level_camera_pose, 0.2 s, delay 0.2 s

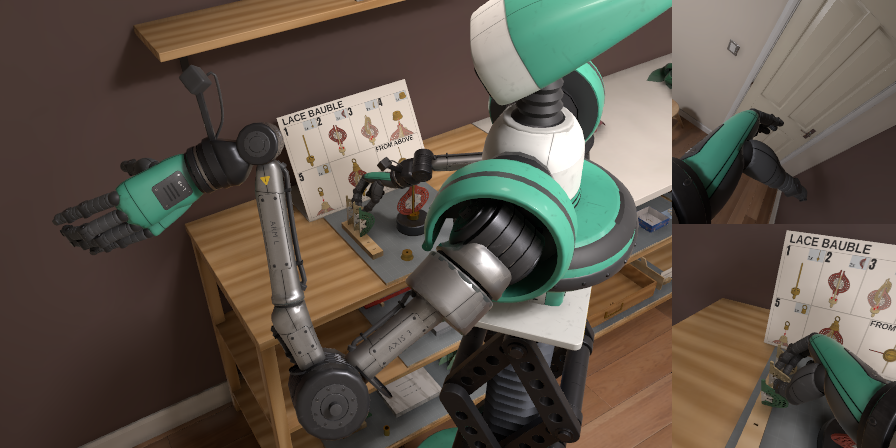R 4 983 1367, -48 86 -19, -48 -7 87, 12, tips 14 33 124, 24 60 125, 6 60 125, -10 40 66, -21 39 60. L -328 434 664, -83 31 46, 45 -10 89, 96, tips 15 12 123, 21 -106 124, 4 -106 125, -13 -107 122, -28 -104 102. Base. Camera 1875, -4 60 80, 100 6 0
R501746592452586481452493587012t500500500i500500500m500500500r500500500l500500500 L418609416417531546545490589096t500500500i500500500m500500500r500500500l500500500 B500500500

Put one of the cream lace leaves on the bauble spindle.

R501746592452586481452493587000t501506500i500493500m500493500l501500499
